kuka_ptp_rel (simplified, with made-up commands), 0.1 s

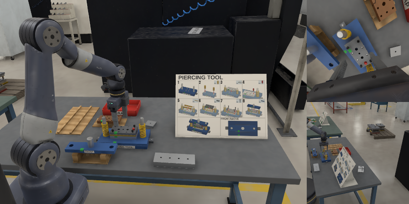R joints 27 23 97 0 60 -102, 412 -176 121, 1 0 -100, 97 -25 1, 72. Torso joints 487. Base. Camera -494 -471 650, 89 14 -43, 13 -99 -4

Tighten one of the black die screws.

PTP_REL {A1 -0.23, A2 -0.37, A3 0.42, A4 0.14, A5 0.07, A6 6.65}
GRIP(33.9)
